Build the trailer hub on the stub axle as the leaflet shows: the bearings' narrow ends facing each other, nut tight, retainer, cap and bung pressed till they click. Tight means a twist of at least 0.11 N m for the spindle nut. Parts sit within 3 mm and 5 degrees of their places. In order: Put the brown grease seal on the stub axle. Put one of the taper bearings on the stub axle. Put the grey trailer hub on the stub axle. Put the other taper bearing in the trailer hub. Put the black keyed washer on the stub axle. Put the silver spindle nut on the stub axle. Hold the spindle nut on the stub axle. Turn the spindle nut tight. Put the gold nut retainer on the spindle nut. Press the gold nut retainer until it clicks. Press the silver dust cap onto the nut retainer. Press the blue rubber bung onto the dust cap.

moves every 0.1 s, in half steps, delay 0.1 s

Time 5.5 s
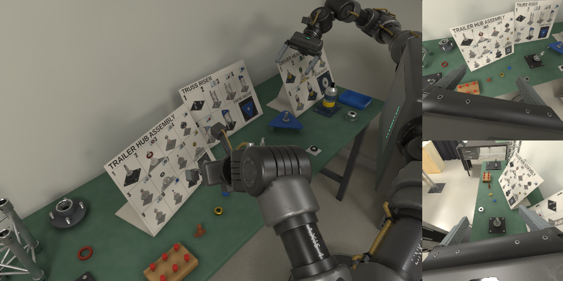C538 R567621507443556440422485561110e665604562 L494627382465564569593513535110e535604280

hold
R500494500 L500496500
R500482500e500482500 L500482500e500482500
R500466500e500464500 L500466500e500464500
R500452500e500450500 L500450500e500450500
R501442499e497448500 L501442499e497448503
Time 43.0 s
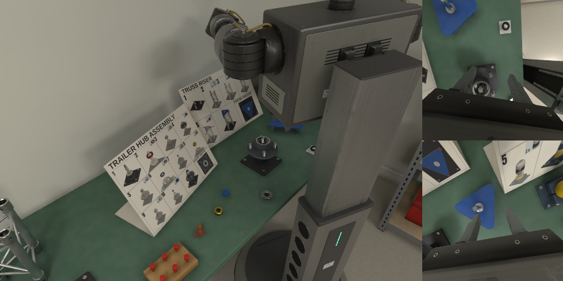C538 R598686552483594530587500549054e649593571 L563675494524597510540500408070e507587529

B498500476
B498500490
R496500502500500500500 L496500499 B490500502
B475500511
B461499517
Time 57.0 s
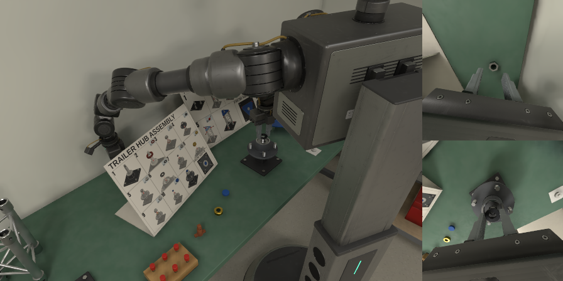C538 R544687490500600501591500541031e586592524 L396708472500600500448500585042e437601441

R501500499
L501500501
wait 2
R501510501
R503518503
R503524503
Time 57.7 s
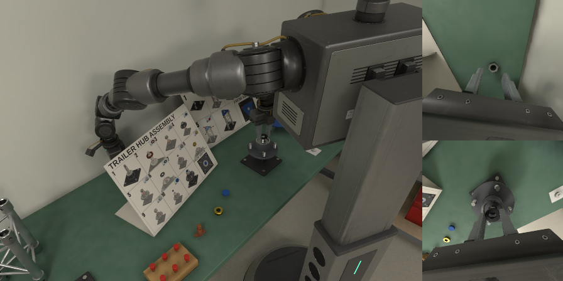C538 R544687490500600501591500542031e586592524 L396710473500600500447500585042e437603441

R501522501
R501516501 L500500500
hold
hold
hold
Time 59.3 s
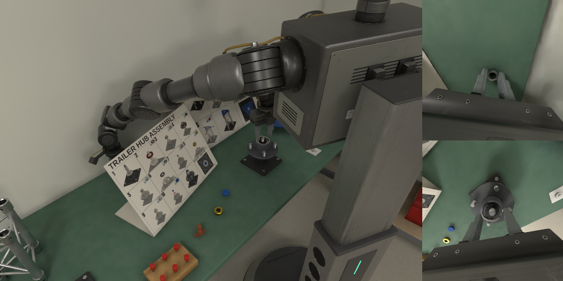C538 R544687490500600501591500541045e587592524 L396720473500600500447500585023e446616448

hold
hold
R500500500
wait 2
R520500514501506499500 L504480501500498500500
R544500529504514498500 L509454505
R575500547506524500500 L523422516500498500500
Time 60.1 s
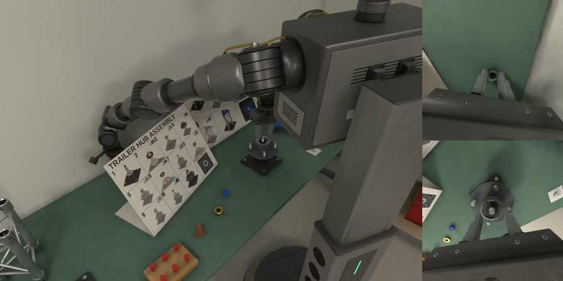C538 R545686491500600501592499540045e587592525 L396719473500600500447500585023e445614448

R596500556507530498500e566478550 L542406526500496500500
R607500564507532498500e570468548 L554394533500496500500
R609500566508532497500e575468547 L557394533500494500500
R607500564508534497500 L557394533
R607500564508534497500 L556396531499496499500e487434479
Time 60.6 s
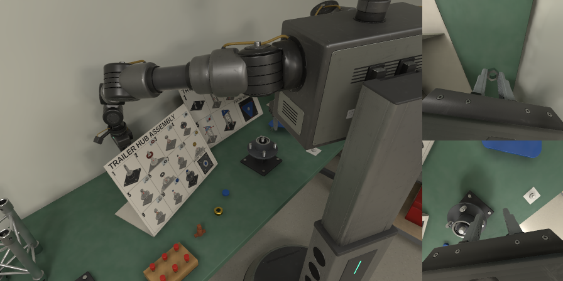C538 R567686504502600507599497517045e604587536 L405697479499600500444499583023e433593436

R606500566508534497500 L559396531499496499500e490440490
R609500566508534497500 L561396528499494499500e494446492
R609500566508534497500 L566396527
R609500566508534497500 L568398527e501448501
R609502566508534497500 L573404525499498499500e503434508
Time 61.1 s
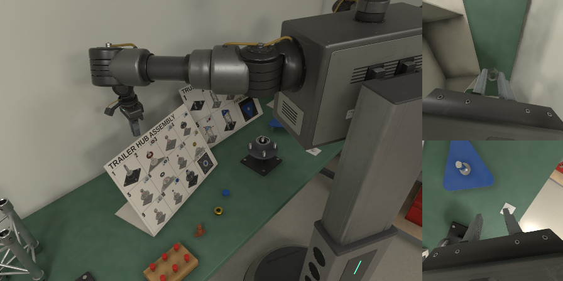C538 R594686520507599512599495487045e628585545 L419672487499600500441499581023e431579432

R607504564508534497500 L578408522e507428515
R607508564508534497500e612504502 L590416519499500499500e510428518
R609516563508534497523 L599428515499504499500e515432522
R607522561508534497500 L611446509499506499500e516446527
R605526561510534496500 L616464506499508499500e515464531
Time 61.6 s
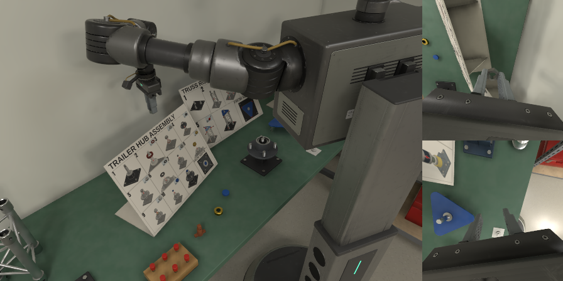C538 R620688536514598516591494459047e655585547 L440650492499600500441499581023e433562434

R600534560511534497500 L620488502499510499500e515482539
R600540560511534497500e590536473 L622504500498512496500e519492552
R599548559510534498500e584544470 L622520497497512497500e521498562
R597552557508534497500 L622530497499512499500e528504572
R594554555508532497500 L622538495499512499500
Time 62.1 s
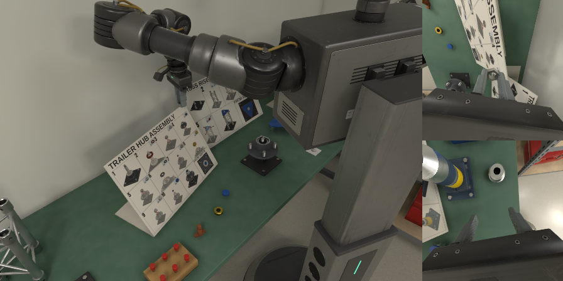C538 R646697551521596519575496434068e677591541 L468647492499600500448499586023e437557445

R584552551508530497500 L617544496500512497500
R567540540507522498500 L614548496500512497500
R544528526506516500500 L612550496500514500500
R523514514 L612552496500514500500
R510506507 L610554498501512499500e580540596
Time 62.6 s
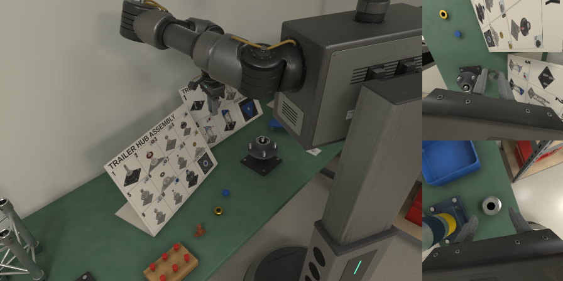C538 R665708562527594518558499418068e686597537 L497658491499600500458500591023e449563467

R503500503 L610554498500512497500
L607556498499512499500
L609556499500512500500
L606556499501512499500
L603554499501512499500
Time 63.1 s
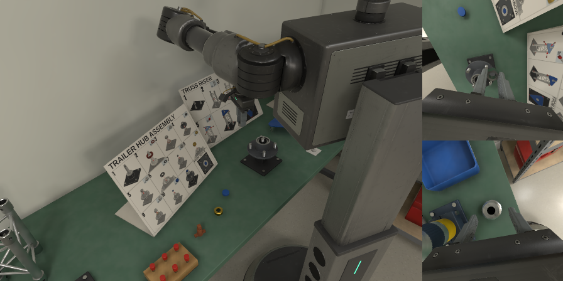C538 R666709563527594519557500418068e686597536 L524672491499600499468500595023e471575490

R500500500500502500500 L595552499500510500500e597550546
L566544500500506500500e570542528
L535536501501504499500e537534511
L511524500e513522501
L501512499
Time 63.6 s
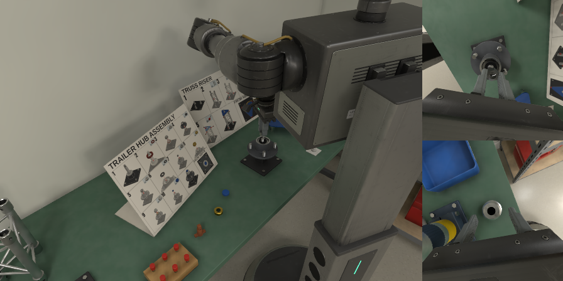C538 R666709563527594518556500417068e686597536 L544684491500600500474500597023e490587499

L499504499500500500500
hold
hold
hold
hold
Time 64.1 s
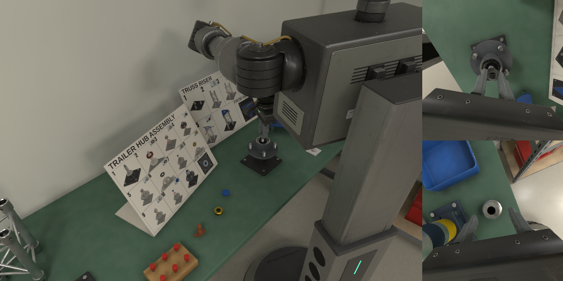C538 R666709563527594518556500417068e686597536 L544686491500600500475500597023e491588499

L498504496
L498510493
L498516493
L500516497
L500510500
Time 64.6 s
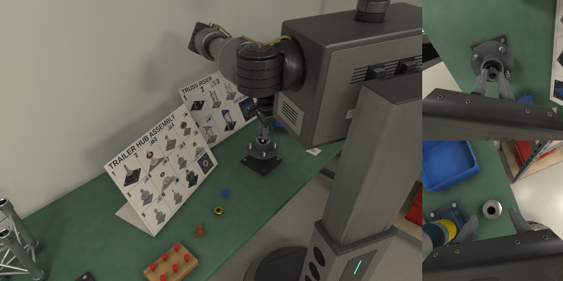C538 R666709563527594518556500417068e686597536 L544687490500600500475500597023e491590499

hold
hold
hold
hold
L500500500500526500500
L500500500500570500500
